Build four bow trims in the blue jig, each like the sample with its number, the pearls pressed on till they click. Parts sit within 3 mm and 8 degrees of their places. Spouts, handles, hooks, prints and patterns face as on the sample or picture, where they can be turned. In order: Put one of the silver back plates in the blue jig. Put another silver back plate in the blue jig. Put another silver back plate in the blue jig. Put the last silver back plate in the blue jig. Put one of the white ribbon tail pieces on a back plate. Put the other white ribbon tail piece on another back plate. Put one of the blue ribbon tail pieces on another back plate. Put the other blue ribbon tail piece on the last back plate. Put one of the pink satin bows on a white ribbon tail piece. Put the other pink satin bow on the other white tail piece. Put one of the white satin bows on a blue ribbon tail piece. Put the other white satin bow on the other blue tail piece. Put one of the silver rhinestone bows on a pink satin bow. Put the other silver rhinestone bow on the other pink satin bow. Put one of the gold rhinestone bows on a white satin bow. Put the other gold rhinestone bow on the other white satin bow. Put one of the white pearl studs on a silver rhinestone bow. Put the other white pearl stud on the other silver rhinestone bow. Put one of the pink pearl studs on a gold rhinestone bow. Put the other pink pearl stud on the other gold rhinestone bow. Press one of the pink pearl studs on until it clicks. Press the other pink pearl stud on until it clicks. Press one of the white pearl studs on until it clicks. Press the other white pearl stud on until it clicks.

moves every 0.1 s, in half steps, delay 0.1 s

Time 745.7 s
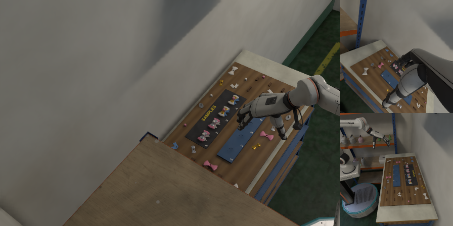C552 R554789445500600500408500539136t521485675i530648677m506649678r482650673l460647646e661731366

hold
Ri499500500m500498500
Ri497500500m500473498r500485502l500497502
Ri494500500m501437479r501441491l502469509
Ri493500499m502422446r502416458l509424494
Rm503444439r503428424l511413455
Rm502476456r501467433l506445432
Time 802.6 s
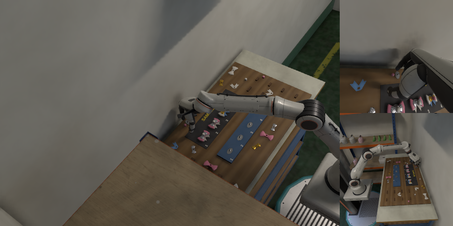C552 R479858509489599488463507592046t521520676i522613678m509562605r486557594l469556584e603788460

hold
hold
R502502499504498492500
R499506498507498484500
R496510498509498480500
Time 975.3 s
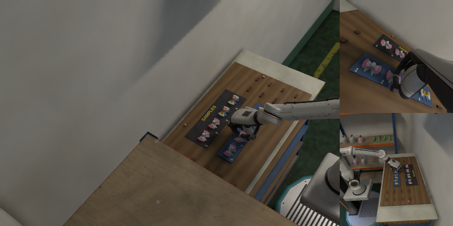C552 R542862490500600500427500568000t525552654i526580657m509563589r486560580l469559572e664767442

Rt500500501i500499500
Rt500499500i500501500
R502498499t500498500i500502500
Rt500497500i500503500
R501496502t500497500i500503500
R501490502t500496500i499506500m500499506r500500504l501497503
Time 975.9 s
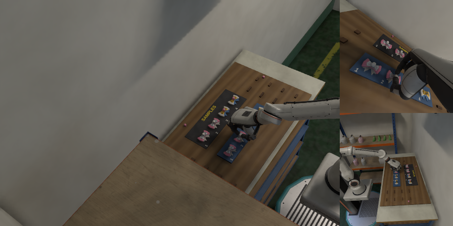C552 R542862490500600500427500568002t525549655i526582657m509563589r486560580l469559572e664768442

R500482500m500498510r500498505l500498504
R500476500m500499512r501496506l501497508
R495474504500502500500m500500509r500498508l500499505
R475478510500506503500m500500503
R454484517500510503500m500500503r500501505l501500502
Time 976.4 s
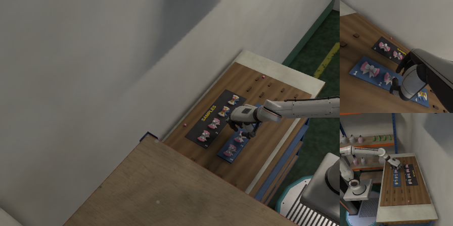C552 R541857491500600500428500569008t525545655i525588657m509561602r486557589l469556580e665768442

R437492524498518504500m500500503r500500503l501500502
R423496529498524507500r500500503l501500502
R413500533499528508500l500500503
R406500536499530511500
R401500537499530511500
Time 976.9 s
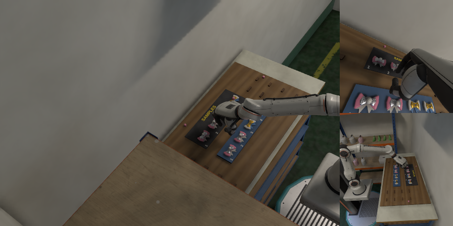C552 R520855498495600498444498583008t525545655i525588657m509561605r486557594l469556583e646768447

R403498536498530510500
R401498537496532511500
R401500537497532513500
R406502536496530511500
R411506534498528510500
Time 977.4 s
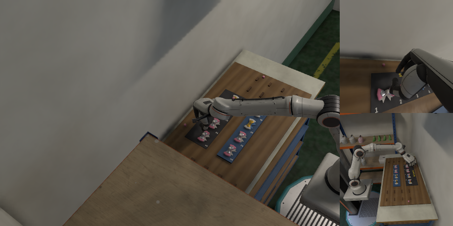C552 R492855508486599497470499596008t525545655i525588657m509561605r486557594l469556584e618777454

R428518528498524510500
R445530522498518510500
R467536514499512506500
R489534506500506503500
R500520500
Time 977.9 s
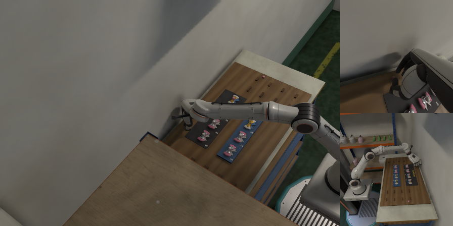C552 R476863514481598497488501599008t525545655i525588657m509561605r486557594l469556584e599792459

hold
hold
hold
R501498502
hold
R504500502
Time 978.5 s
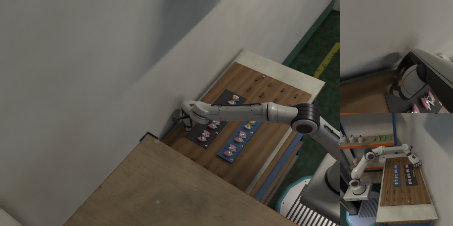C552 R476865514480598497488500599008t525545655i525588657m509561605r486557594l469556584e598792459

R505504503501498502500
R504506505
R503508503
R503510500
R503510500
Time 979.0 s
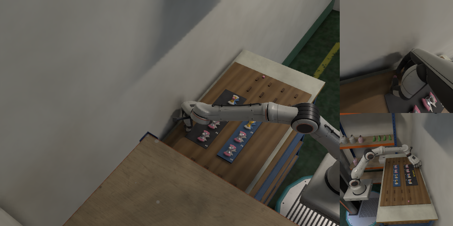C552 R476867515479598498487500599008t525545655i525588657m509561605r486557594l469556584e599792459

R503506500
R503504500
hold
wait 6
Rt500505500i501494500
hold
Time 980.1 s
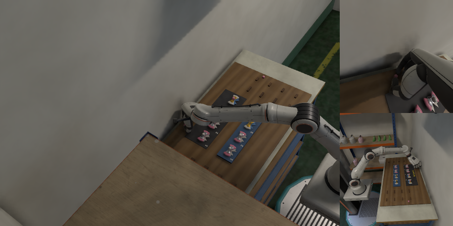C552 R476869515479598498487500599008t525545655i525588657m509561605r486557594l469556584e598792459

Ri501494500
Rt500503500i501494499
Ri500494500
Rt500498500i500499500
Rt500500499i500498499r500500499l501500500
